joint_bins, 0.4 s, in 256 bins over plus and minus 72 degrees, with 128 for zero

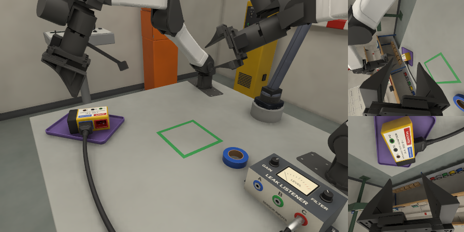R joints 17 48 37 69 101 25, 568 -161 979, 47 -5 -88, 18 98 4, 75. L joints 76 -18 126 17 118 96, 193 -72 1054, 63 -60 -50, -21 49 -85, 60. Camera 578 476 1232, -38 -78 -50, -91 42 2

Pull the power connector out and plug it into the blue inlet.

128 127 128 129 128 129 255 128 128 128 128 128 128 205
